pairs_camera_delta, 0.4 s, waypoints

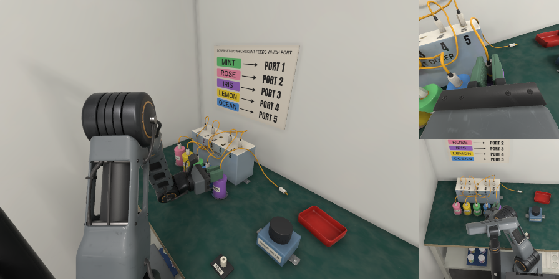R 29 119 674, 91 -21 36, 41 41 -81, 14. Base. Camera 530, -2 -88 -47

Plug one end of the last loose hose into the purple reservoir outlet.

position x=+0 y=-1 z=+0 rotation rx=+0.1 ry=+0.0 rz=-0.1 grip=+14 | base forward=+0 left=+0 turn_left=+0.0
